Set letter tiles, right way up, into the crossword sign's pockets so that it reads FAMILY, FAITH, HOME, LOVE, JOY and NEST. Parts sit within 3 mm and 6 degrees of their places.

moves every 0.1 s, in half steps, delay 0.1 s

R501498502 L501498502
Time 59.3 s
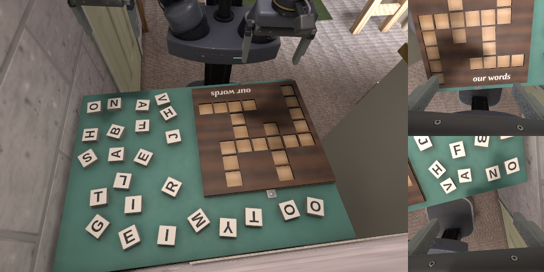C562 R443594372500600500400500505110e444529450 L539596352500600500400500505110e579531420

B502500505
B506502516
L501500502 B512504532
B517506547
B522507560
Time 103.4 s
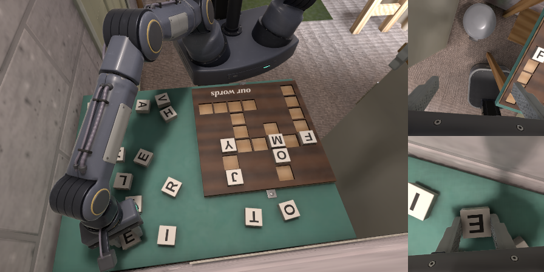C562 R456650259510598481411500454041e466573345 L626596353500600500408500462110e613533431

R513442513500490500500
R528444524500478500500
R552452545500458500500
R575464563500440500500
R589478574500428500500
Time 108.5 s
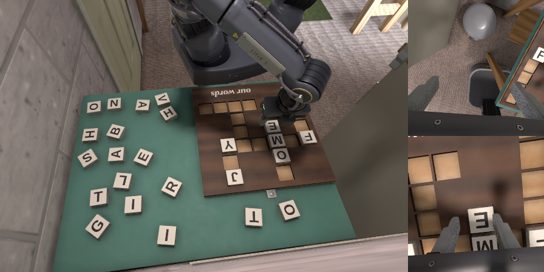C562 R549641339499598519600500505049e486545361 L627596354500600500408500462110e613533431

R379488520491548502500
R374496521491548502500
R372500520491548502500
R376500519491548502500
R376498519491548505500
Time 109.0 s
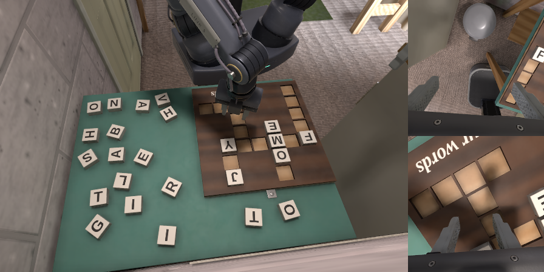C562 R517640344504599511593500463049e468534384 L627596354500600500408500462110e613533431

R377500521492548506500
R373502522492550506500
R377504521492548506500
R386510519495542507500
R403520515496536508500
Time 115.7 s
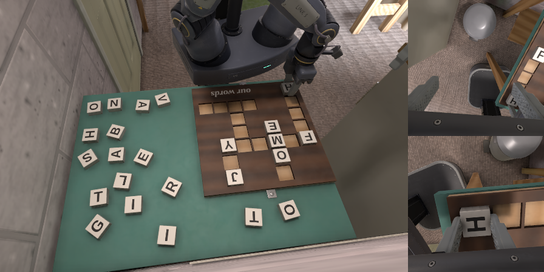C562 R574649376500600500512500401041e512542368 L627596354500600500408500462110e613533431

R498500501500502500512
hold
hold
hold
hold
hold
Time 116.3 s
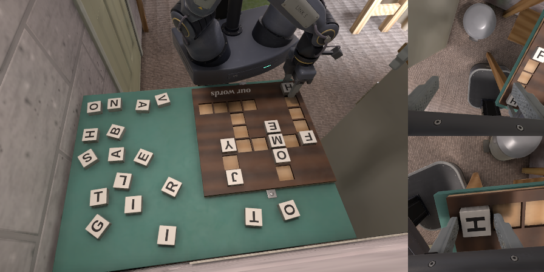C562 R574649376500600500511500401053e512542368 L627596354500600500408500462110e613533431

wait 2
R498484501
R496468501
R482462500
R459468495
R427474490500502500500
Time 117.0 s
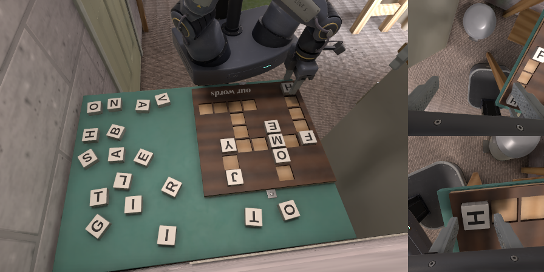C562 R571643376500600500511500401053e506539371 L627596354500600500408500462110e613533431

R396480484
R379490483500504500500
R374496482500504500500
R368498482500504500500
R371498482501504502500
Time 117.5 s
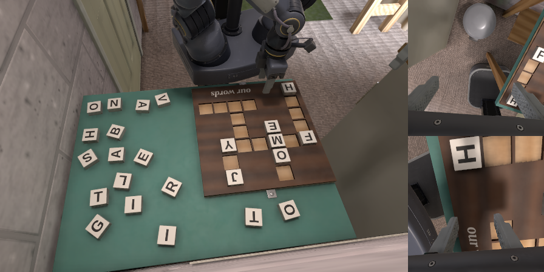C562 R543640372501600500508500400053e479532383 L627596354500600500408500462110e613533431

R371500482501504502500
R374500482498504501500
R373500481498504501500
R371498482500504500500
R371498482500504500500
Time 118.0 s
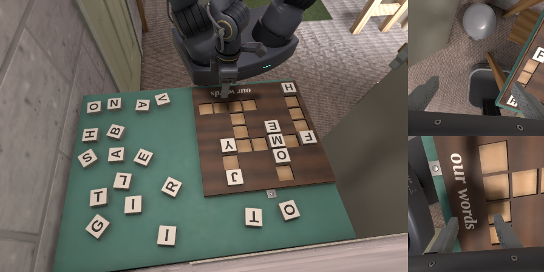C562 R510640367501600500505500400053e465529408 L627596354500600500408500462110e613533431

R375498481498504501500
R374498479500504503500
R373498481
R368500479500504503500
R370504480
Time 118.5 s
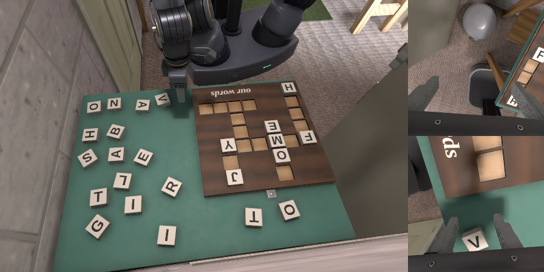C562 R477640362501600500501500400053e466528419 L627596353500600500408500462110e613533430

R381512481500504503500
R399520485
R429530489
R459532495500502500500
R482522497
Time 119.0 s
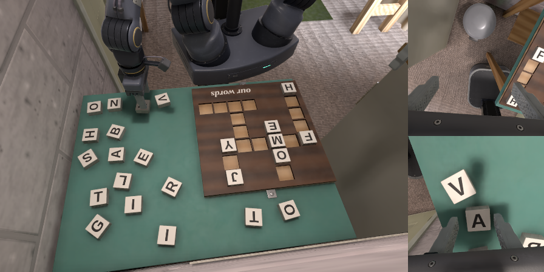C562 R452645359500600500499500400053e465528408 L627596353500600500408500462110e613533430

hold
hold
hold
hold
hold
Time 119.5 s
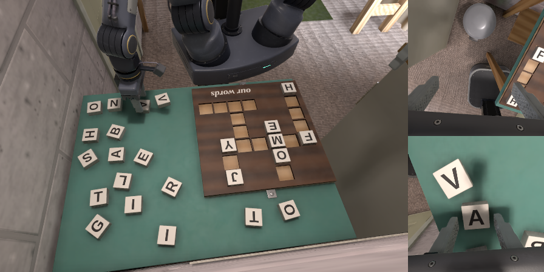C562 R451647358501600500498500400053e465529407 L627596354500600500408500462110e613533431

R504500502
hold
hold
hold
R498506501498498501500
R498516501
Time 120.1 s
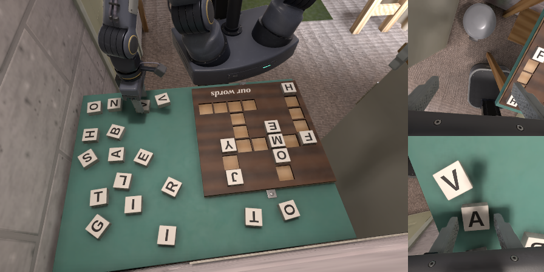C562 R451648358500600500498500400053e465529407 L627596354500600500408500462110e613533431

R500520503
R500518503500500500482
R500512503
R500506500
R501502502
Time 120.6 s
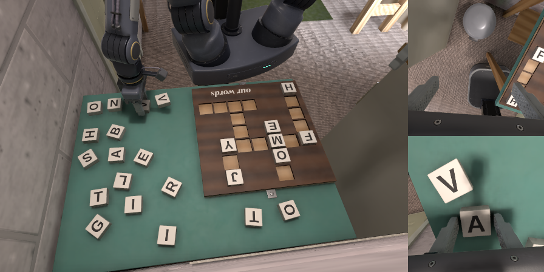C562 R451652358500600500499500400053e464530403 L627596353500600500408500462110e613533431

hold
hold
hold
R498500501500500500492
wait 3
R500478503
R504458502
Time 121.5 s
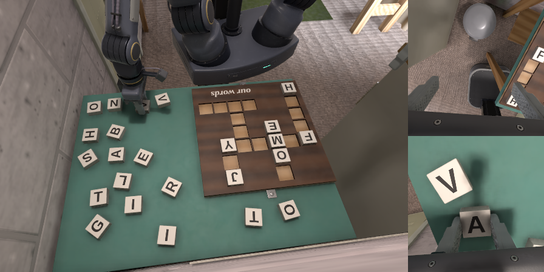C562 R451651358500600500499500400041e465529404 L627596353500600500408500462110e613533431

R518446500500506500500
R539446497500512500500
R576454492500524500500
R608466486500534500500
R625482485502540499500
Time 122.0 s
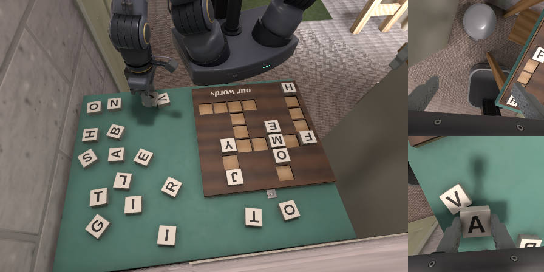C562 R465639356499600500483499401041e466528415 L627596354500600500408500462110e613533430

R632492484502544499500
R632500484502544499500
R635500485499544498500
R635500485499544498500
R637500483499546498500
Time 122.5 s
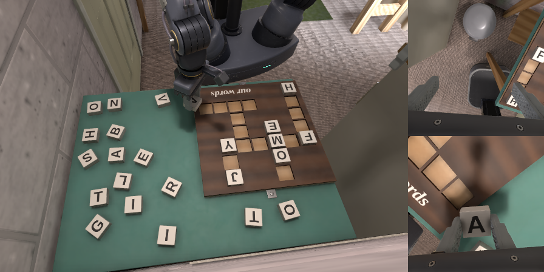C562 R500638351499600500447499415041e466529401 L627596354500600500408500462110e613533431

R634500483500544497500
R635500485500544497500
R631500486499544498500
R634500483499546498500e572524417
R632500482500544500500
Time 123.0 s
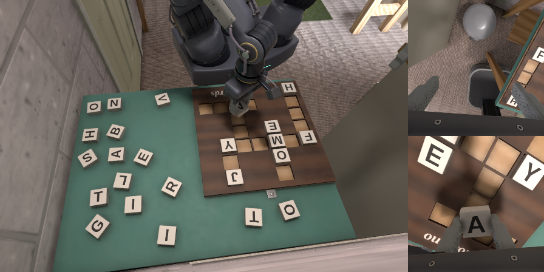C562 R535638346499600500418499442041e480534379 L627596354500600500408500462110e613533431

R631500483500544497500
R629500484499544498500
R625502485499542498500
R621510486499540498500
R601518487499534498500
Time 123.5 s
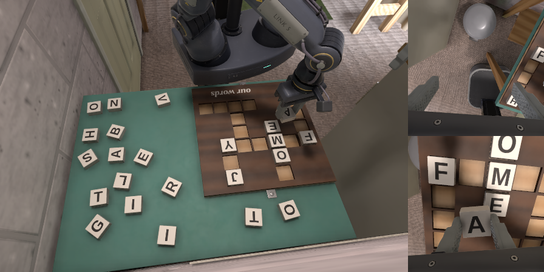C562 R568639342500600500403500477041e505541367 L627596354500600500408500462110e613532431

R568526491499524498500
R536530494500512500500
R512528498
R503524500499502498500
R498514501
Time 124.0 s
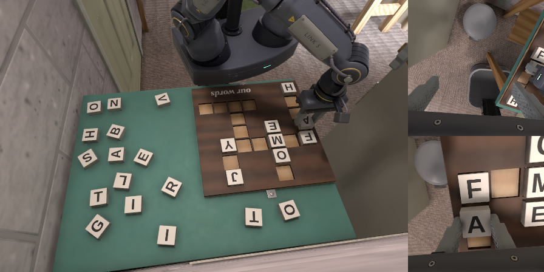C562 R578646340500600500401500488041e515547364 L627596354500600500408500462110e613532431

hold
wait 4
R496498501
hold
hold
hold
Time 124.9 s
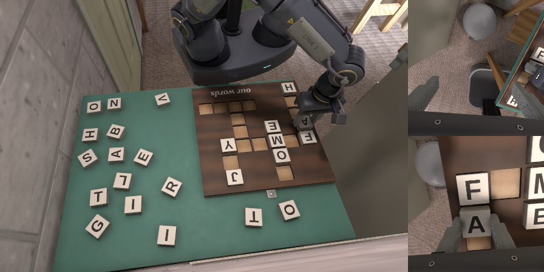C562 R578647340500600500401500488041e515547364 L627596354500600500408500462110e613532431

R498502501
R498506501
R498512501
R498512501
R497508503
hold
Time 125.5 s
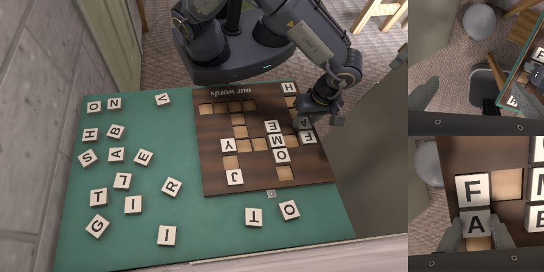C562 R578649340500600500401500488041e516548363 L627596354500600500408500462110e613532431

hold
R498500501500500500512
hold
hold
hold
hold
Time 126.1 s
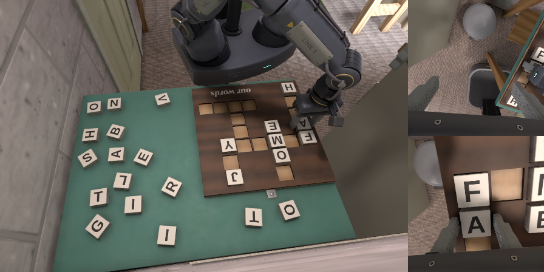C562 R578649340500600500401500488053e516548363 L627596354500600500408500462110e613532431

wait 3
R498480501
R497464500
R485460494500506500500
R464466485500512500500
R431472466500524500500
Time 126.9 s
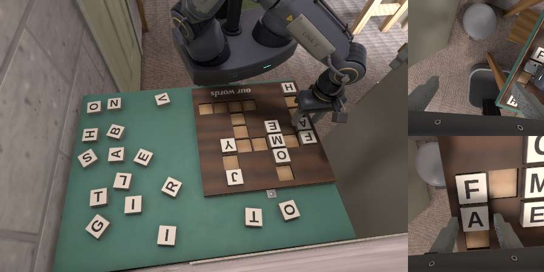C562 R576643339500600500400500491053e512544365 L627596354500600500408500462110e613532431

R405482454502534499500
R389490444500542500500e429484502
R386494444500544500500
R386498444500542500500
R382498442500544500500
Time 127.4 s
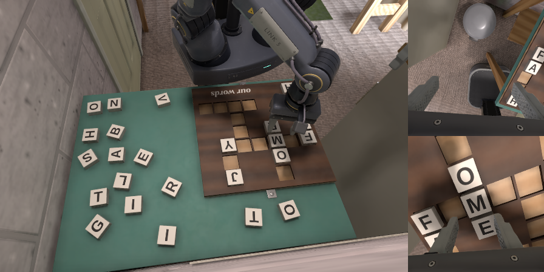C562 R550640326501600500403501524053e495540367 L627596354500600500408500462110e613532431

R383500443500542500500
R383498443500542500500
R386498444498542501500
R386498444500544503500
R386500444501544502500
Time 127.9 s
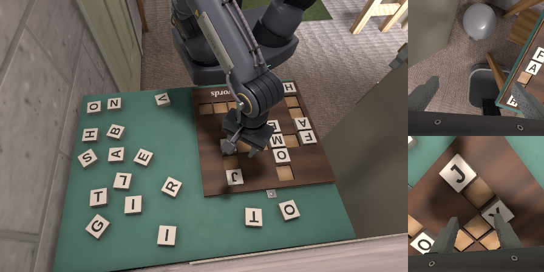C562 R520640311501600500419501559053e484540368 L627596354500600500408500462110e613532431

R385500442500542500500
R383500443500542500500
R386498444498542501500
R386498444498542501500e471528474
R383498443498544501500
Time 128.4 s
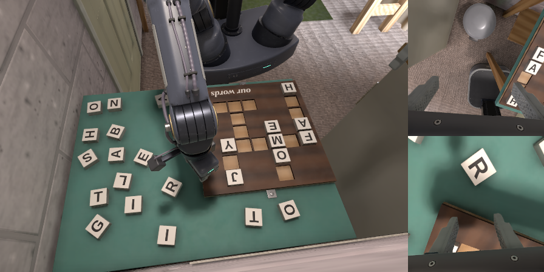C562 R490640296500600500447500585053e476545364 L627596354500600500408500462110e613533431

R387500445500542500500
R389502444500542500500
R398512449498538501500
R412520456498532501500
R440528471498522501500
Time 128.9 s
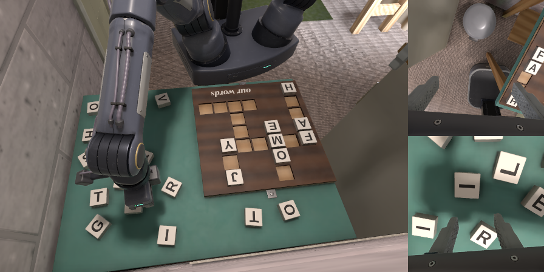C562 R461642282500600500482500598053e470556354 L626596353500600500408500462110e613533431

R467532485498512501500
R489520496
R497506500500502500500
R501498502
hold
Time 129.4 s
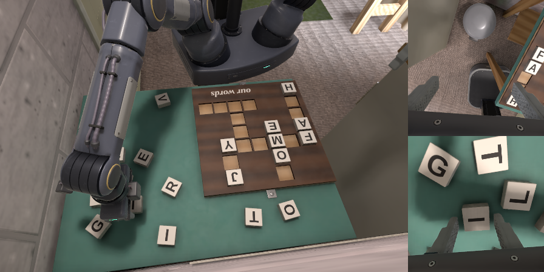C562 R455647279500600500490500600053e469561351 L626596354500600500408500462110e613533431

hold
hold
R503496503
R504496505
hold
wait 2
